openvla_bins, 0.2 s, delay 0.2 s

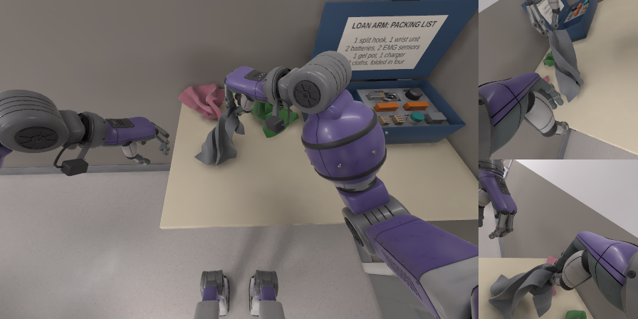R -15 -126 444, -26 27 93, -70 -71 1, 1, tips 15 35 125, 21 50 125, 5 52 126, -13 47 122. L -216 -12 461, 0 50 86, -70 62 -36, 34, tips 14 -22 124, 23 -71 126, 6 -72 126, -10 -40 66. Base. Head 0 60. Camera 1286, 0 -50 -87

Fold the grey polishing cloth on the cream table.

129 118 112 137 119 133 0 128 128 128 128 128 128 128 128 128 128 128 128 128 128 128 128 128 128 91 128 128 128 128 128 128 128 128 128 128 128 128 128 128 128 128 128
